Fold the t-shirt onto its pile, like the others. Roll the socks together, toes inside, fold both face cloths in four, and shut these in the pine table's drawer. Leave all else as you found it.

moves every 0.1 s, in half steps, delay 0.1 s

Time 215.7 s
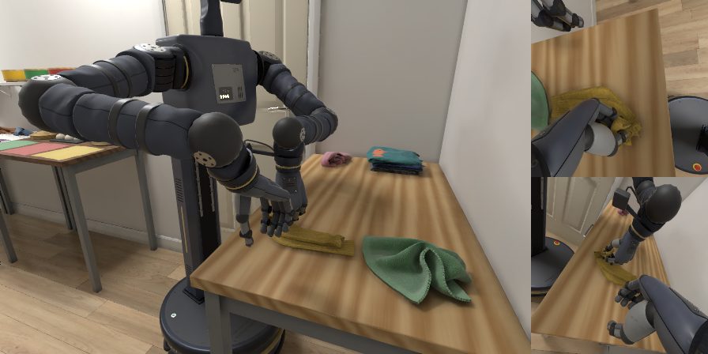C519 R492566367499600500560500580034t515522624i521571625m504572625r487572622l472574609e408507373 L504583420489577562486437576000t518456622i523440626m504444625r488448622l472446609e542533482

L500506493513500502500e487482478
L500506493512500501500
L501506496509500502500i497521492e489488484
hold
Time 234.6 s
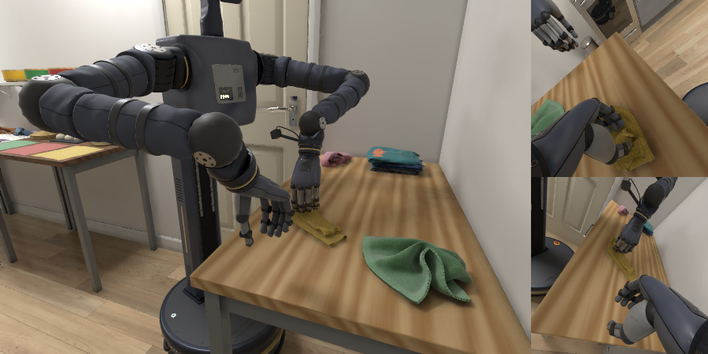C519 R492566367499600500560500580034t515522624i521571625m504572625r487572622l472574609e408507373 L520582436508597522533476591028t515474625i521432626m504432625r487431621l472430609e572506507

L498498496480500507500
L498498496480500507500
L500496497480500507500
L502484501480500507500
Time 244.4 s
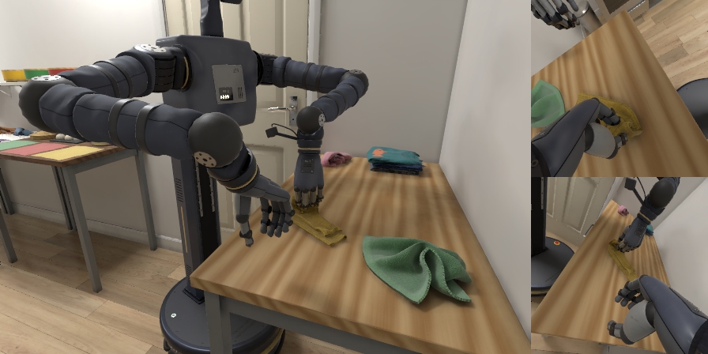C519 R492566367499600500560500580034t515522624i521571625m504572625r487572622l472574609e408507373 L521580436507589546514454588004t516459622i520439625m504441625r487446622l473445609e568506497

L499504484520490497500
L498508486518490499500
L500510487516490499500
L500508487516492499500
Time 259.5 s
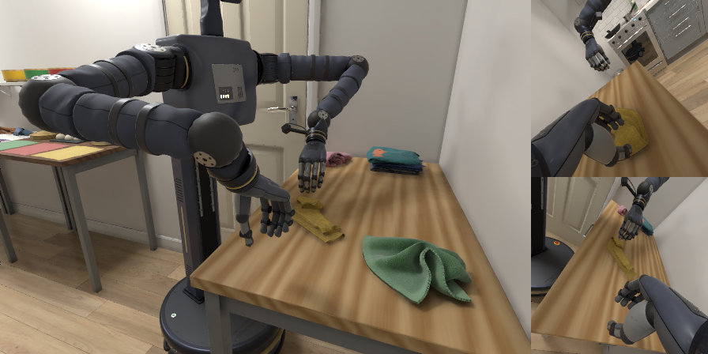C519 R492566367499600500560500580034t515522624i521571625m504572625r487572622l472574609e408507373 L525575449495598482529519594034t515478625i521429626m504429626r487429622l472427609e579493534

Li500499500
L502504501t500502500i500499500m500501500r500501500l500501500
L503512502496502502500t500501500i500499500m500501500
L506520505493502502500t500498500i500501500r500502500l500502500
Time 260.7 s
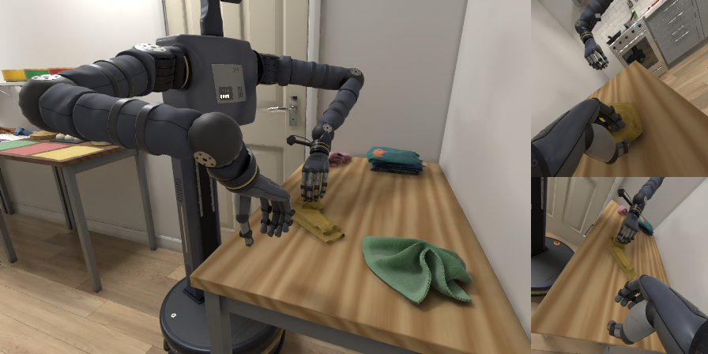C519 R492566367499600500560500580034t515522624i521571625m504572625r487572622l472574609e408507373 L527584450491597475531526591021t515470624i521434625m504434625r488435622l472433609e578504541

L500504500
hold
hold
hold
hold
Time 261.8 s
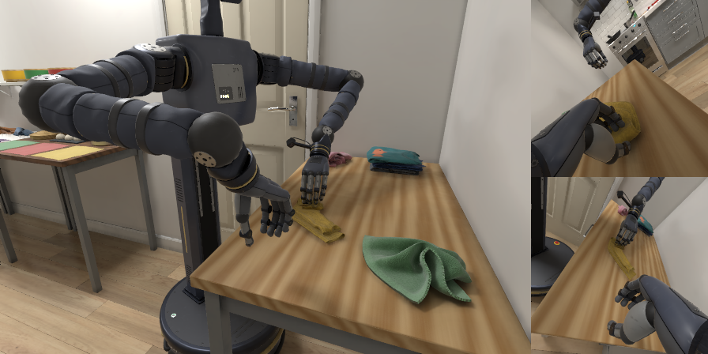C519 R492566367499600500560500580034t515522624i521571625m504572625r487572622l472574609e408507373 L527585450491597476531526591025t515473625i521433626m504433625r487433622l472431609e578505541

L501504498
L501506498i501500500m500500501
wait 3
Lt499498500i500501500m500501500r500501500l500502500
L500504497
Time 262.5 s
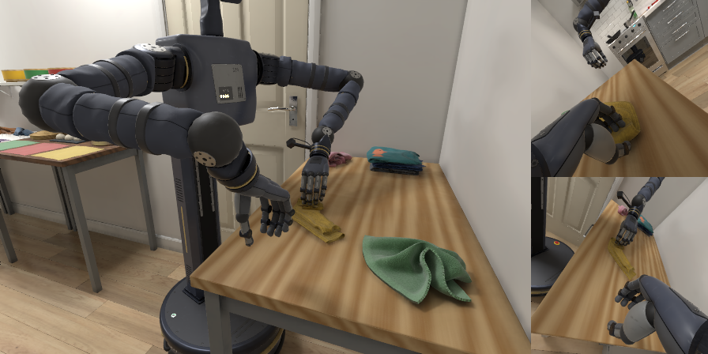C519 R492566367499600500560500580034t515522624i521571625m504572625r487572622l472574609e408507373 L527586450491597475531526591025t515473625i521434626m504434625r487433622l472431609e578506541

Lt500496499i499502499r500507500l500507500
L500504497t501489497i499506498m500503499
L500504497t502481494i499510497m500505498
L500504497t503475490i500513496m500507497
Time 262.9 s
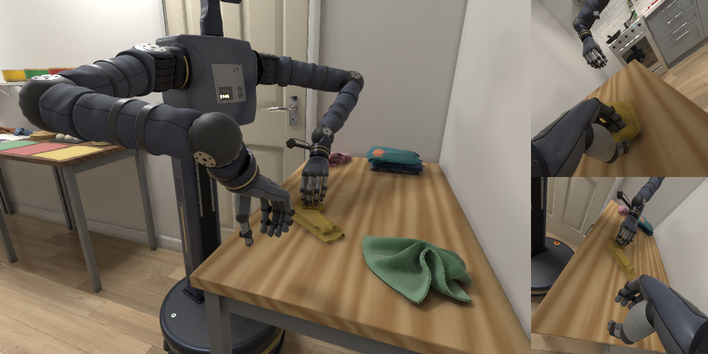C519 R492566367499600500560500580034t515522624i521571625m504572625r487572622l472574609e408507373 L527586449491597475531526591018t515469624i521436625m504436625r487438622l472436609e578506540

L500504497t503477490i500513496m500507498r500501500l500501500
L500502497t503480491i500513496r500502500l500501500
L498504499m500506498l500502500
L497504498t503479490i499515495m500507498r500503500l500503500
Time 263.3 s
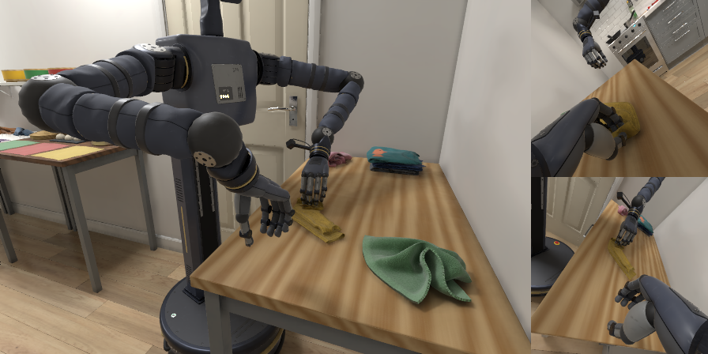C519 R492566367499600500560500580034t515522624i521571625m504572625r487572622l472574609e408507373 L526586448491597475531526591003t516458621i521440624m504439624r487440622l472438609e578506540

L498504496m500508498
Lt503478489i499516494r500503500l500502500
L500504497m501508498l500502500
L500504497t503477489i498517494r500502500
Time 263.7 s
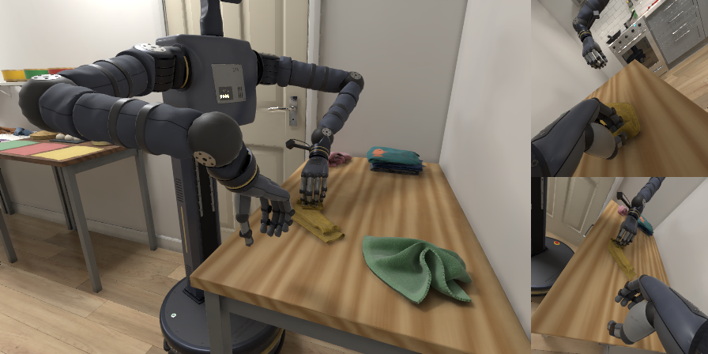C519 R492566367499600500560500580034t515522624i521571625m504572625r487572622l472574609e408507373 L526586448491596475531526591002t516458621i522441625m504441624r487443622l472441609e578506539

L500504497m501508497
L498504496t502476488m500508497r500502500l501501500
Lt503475488i500518493m500509497l501502500
hold
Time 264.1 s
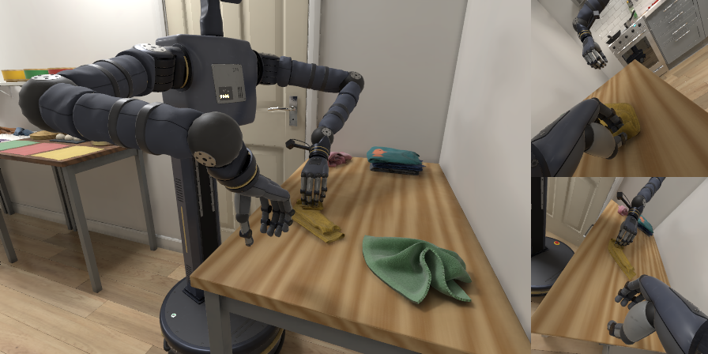C519 R492566367499600500560500580034t515522624i521571625m504572625r487572622l472574609e408507373 L526586447491596475531526591002t516458622i520441625m504442624r487445622l472443609e578506538

Lr500501500
Lt503474487i498519493r500502500l500501500
hold
Lm501509496l500501500
Lt503473486i499519492m501510496l500501500
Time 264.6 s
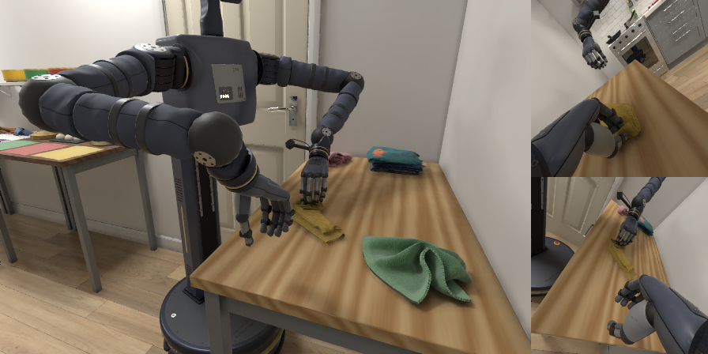C519 R492566367499600500560500580034t515522624i521571625m504572625r487572622l472574609e408507373 L526586447491596475531526591002t516458622i520441626m504442625r487447622l473445609e578506538

Lr500501499
hold
Li501520492
Lr500501500
hold
Ll500501500
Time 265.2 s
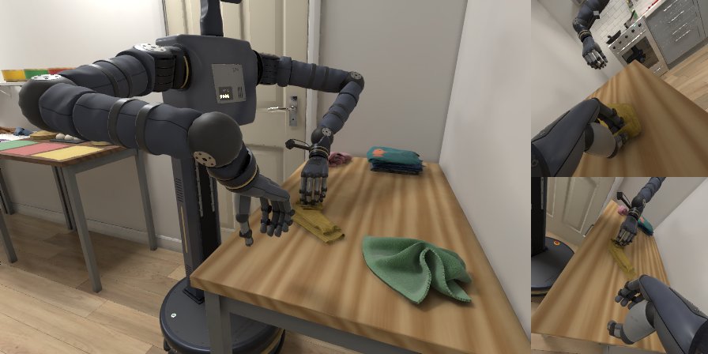C519 R492566367499600500560500580034t515522624i521571625m504572625r487572622l472574609e408507373 L526586447491596475531526591002t517459622i523442626m504443625r487447622l473446609e578506538

Lt502472486
L498498499503500500500
L500494497507498498500
L498490496510498497500
L496486495510498497500r500501500
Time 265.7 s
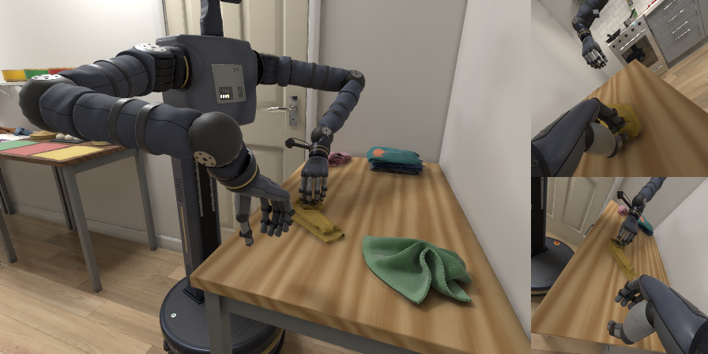C519 R492566367499600500560500580034t515522624i521571625m504572625r487572622l472574609e408507373 L526585447492597477531524592001t518459623i524442626m504442625r487448622l472447609e578504536

L499484492512496497500
L497484490514494495500
L497484488514494495500
L497484488515494496500
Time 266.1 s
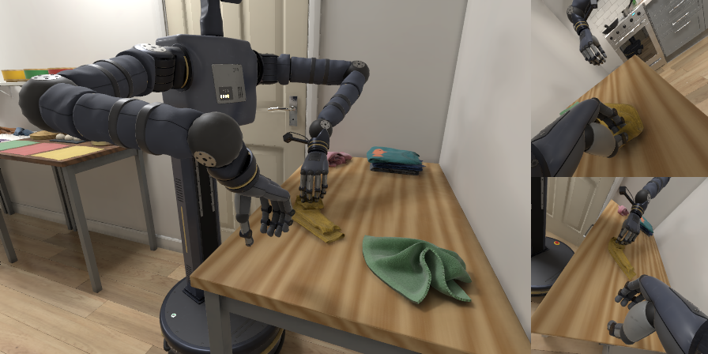C519 R492566367499600500560500580034t515522624i521571625m504572625r487572622l472574609e408507373 L526582445496599485528515595002t518459623i524442626m504442625r487449622l472447609e579496528

L498486486518492496500
L496490482519488494500m500510496
L497492478519486494500
L497494478521486495500
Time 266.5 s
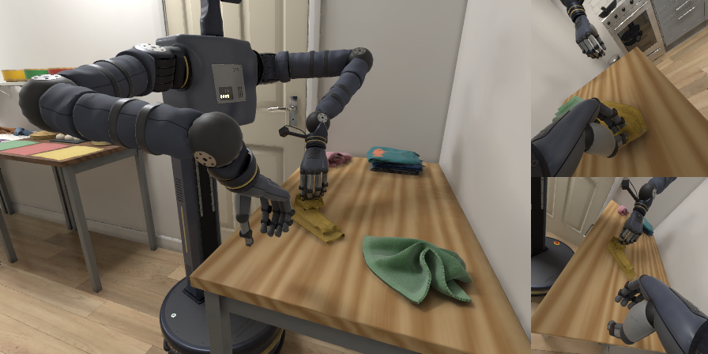C519 R492566367499600500560500580034t515522624i521571625m504572625r487572622l472574609e408507373 L525579443499600498522502597001t517459623i524442626m504443625r487449622l472447609e577486516

L497494483517490497500t502471485r500501500
L499496492i496519492l500501500
hold
Lm501510495
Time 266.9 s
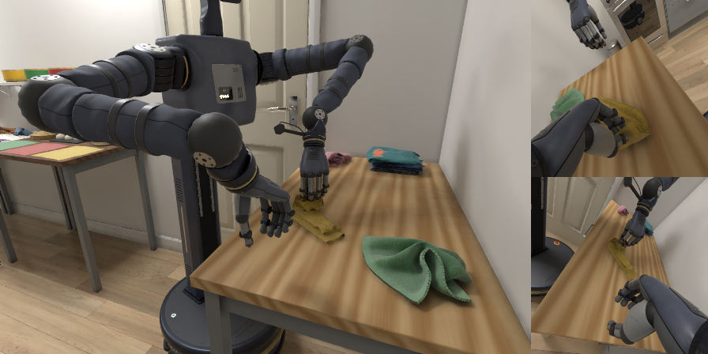C519 R492566367499600500560500580034t515522624i521571625m504572625r487572622l472574609e408507373 L525578439501600509515491598001t517459623i524443626m504443625r487449622l472447609e573479506

Lt502470485
hold
L498500499
hold
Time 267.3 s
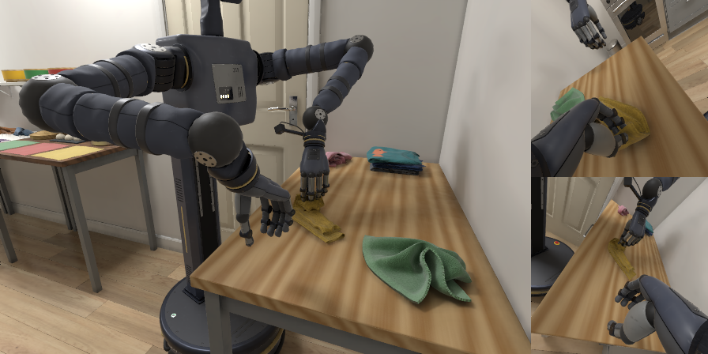C519 R492566367499600500560500580034t515522624i521571625m504572625r487572622l472574609e408507373 L525578440501600509515491598001t517459623i524443626m505443625r487450622l472448609e573479506

L500498497508498499500e494494488
L501496496520496497500i496520492e481480466
L499494492525494496500e473472455
L500494490528494496500e475482459
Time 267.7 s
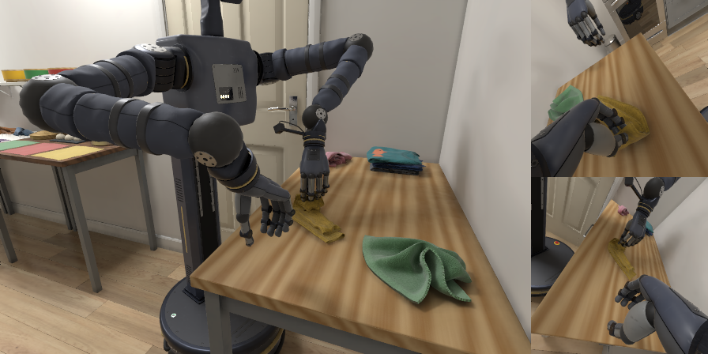C519 R492566367499600500560500580034t515522624i521571625m504572625r487572622l472574609e408507373 L525578439502599516514484598001t517459623i523443626m505443625r487450622l472448609e571477503

L500494490528494496500i498520491r500501500e481498466
L500494493528494496500t503469484m500510496e486510472
L500498493530494497500e489520474
L500500490530494500500e487534470
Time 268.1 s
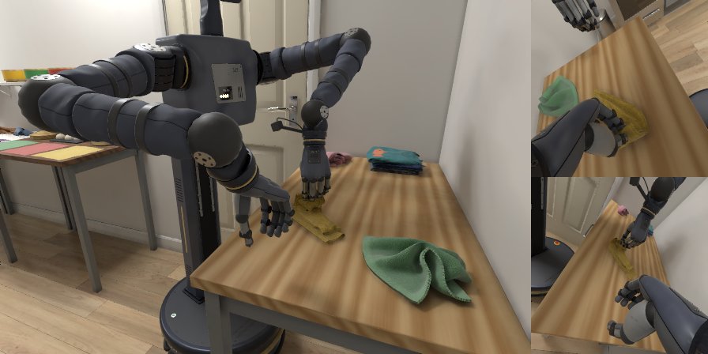C519 R492566367499600500560500580034t515522624i521571625m504572625r487572622l472574609e408507373 L525576438504593537508463593001t516460624i522443626m504444625r487450622l472448609e566476495

L501502488530494500500l500501500e489538474
L501504488530492497500m501510495e486542472
L501504488530492497500e477540463
L500504490531492498500e471526461
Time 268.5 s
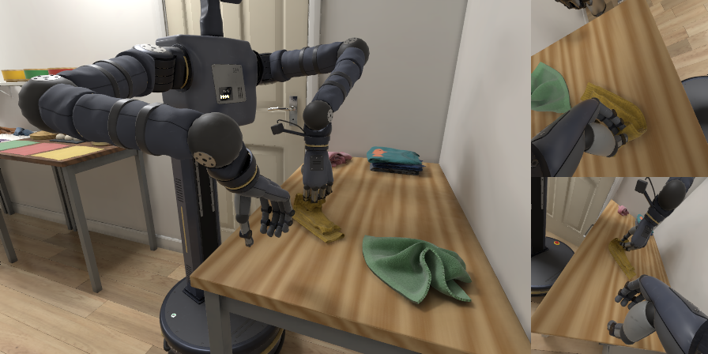C519 R492566367499600500560500580034t515522624i521571625m504572625r487572622l472574609e408507373 L525576436502582557503443582001t516460624i522444626m504444625r487450622l472449609e564484489

L500502493523494499500
hold
hold
hold
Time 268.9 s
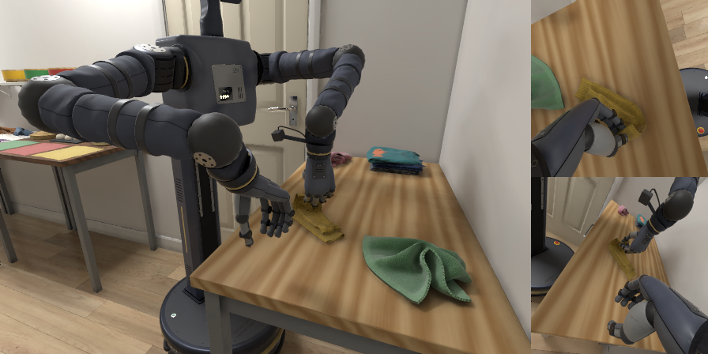C519 R492566367499600500560500580034t515522624i521571625m504572625r487572622l472574609e408507373 L525576435500572569500431572001t516460624i522444626m505445625r487450622l472449609e559488483

hold
hold
hold
L500502493503498500500
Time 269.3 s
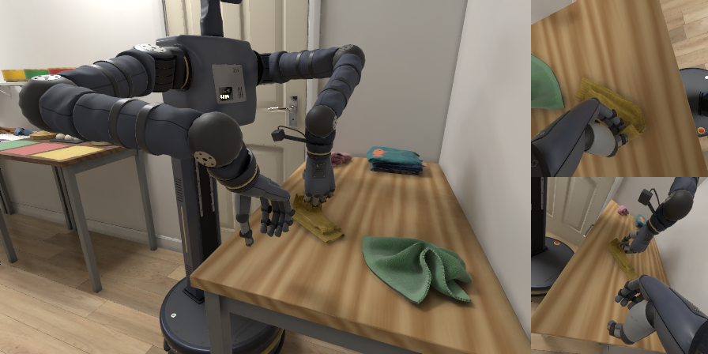C519 R492566367499600500560500580034t515522624i521571625m504572625r487572622l472574609e408507373 L525576435500572569500431572001t516460624i522444626m505445625r487450622l472449609e559488483

L501504486503494500500
L500504483503492500500
L502504484504492501500
L500504483504492501500
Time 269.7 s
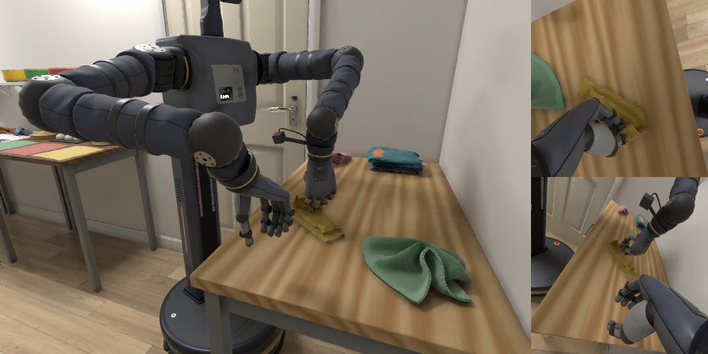C519 R492566367499600500560500580034t515522624i521571625m504572625r487572622l472574609e408507373 L525577433498571570497430571001t516460624i522444626m505445625r487450622l472449609e558490481

L502504484502492501500
L504504485500492500500
L504506485498492499500
L502508487496492499500
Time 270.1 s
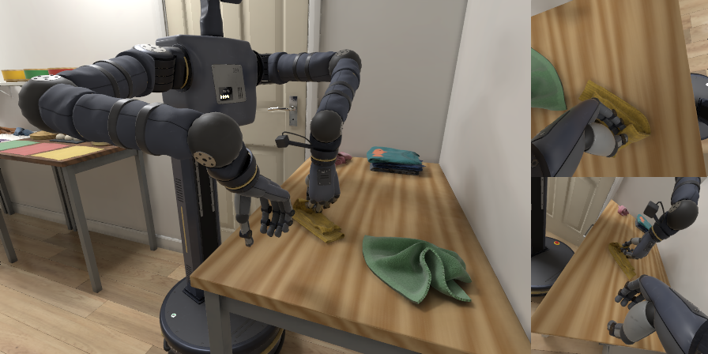C519 R492566367499600500560500580034t515522624i521571625m504572625r487572622l472574609e408507373 L525578429493570571493428569001t516460624i522444626m505445625r487451622l472449609e556492479

L504508488496490499500
L507506488497490500500
L504506488497492500500
L503508490494492498500
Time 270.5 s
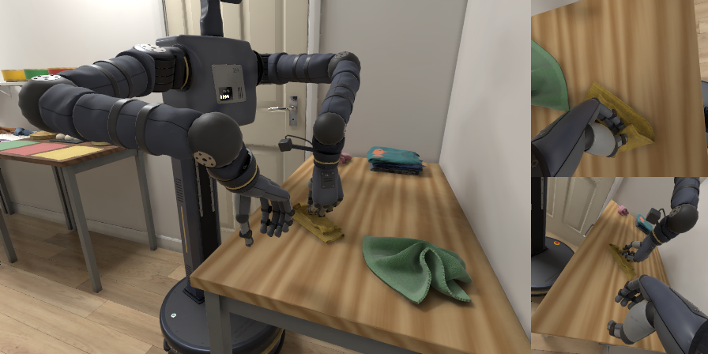C519 R492566367499600500560500580034t515522624i521571625m504572625r487572622l472574609e408507373 L526579426488571569488430570001t516460624i522444626m505445625r487451622l472449609e555494478

L503506492492494497500
L504506495491494498500
L502506494491494498500
L501508496491494498500
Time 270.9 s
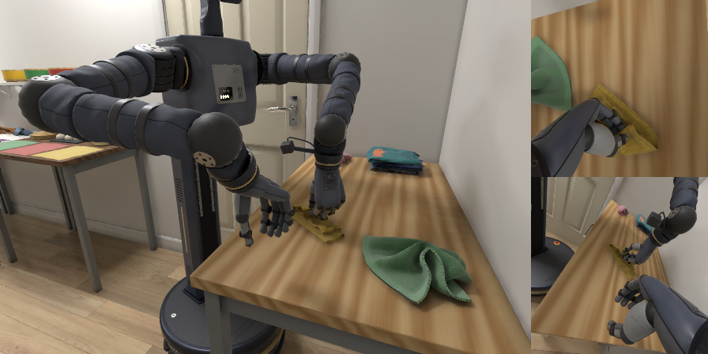C519 R492566367499600500560500580034t515522624i521571625m504572625r487572622l472574609e408507373 L527581424485575564483434573001t516460624i522444626m505444625r487451622l472449609e556494479

L502508494491494498500
hold
L500500500498498499500
hold
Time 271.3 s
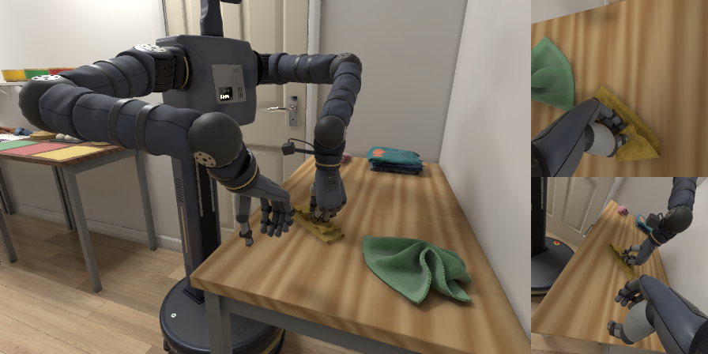C519 R492566367499600500560500580034t515522624i521571625m504572625r487572622l472574609e408507373 L527583423484579560480438576001t516460624i522444626m505444625r487451622l472449609e557494480

hold
hold
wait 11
L500500500494500498500t504470485m500509496
L501500498488500496500t502480492i499512495m500506498r500497500l500497500
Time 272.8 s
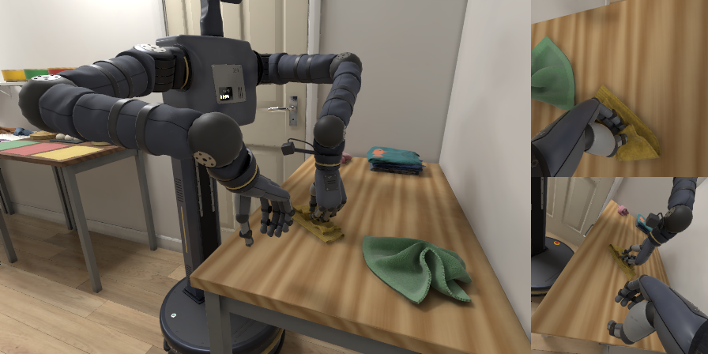C519 R492566367499600500560500580034t515522624i521571625m504572625r487572622l472574609e408507373 L527583423484579559479439576001t515460624i522444626m505444625r487451622l472449609e557494480

L501498498485500496500t500496498i499503498m499501499r500493500l500494500
L500498500485500496500t500505501i499498500m499497500r500490500l500491500
Re500498500 L500498500485500496500t499506501i499498500l500494500e515498516
L501498498485500496500t499507501i499496500m500496500r500495500l500494500
